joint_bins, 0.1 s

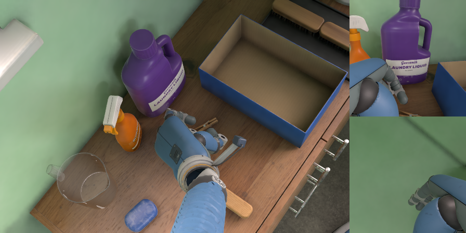R joints 131 99 49 135 16 28 -20, 646 -399 470, 66 75 -9, 74 -66 -7, 154, tips 26 -17 196, 37 167 199, 7 168 200, -22 168 194. L joints 106 16 25 95 -16 23 15, 757 56 28, 3 -55 -83, -100 -6 0, 18, tips 29 -44 176, 31 -106 178, 11 -70 120, -18 -65 107. Torso joints 331. Camera 446 335 1162, 32 -21 -92, -79 -60 -13

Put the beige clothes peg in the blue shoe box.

128 128 128 128 128 128 128 255 128 128 128 128 128 128 128 128 128 128 128 128 129 127 127 128 130 128 128 30 128 128 128 128 128 128 128 128 128 128 128 128 128
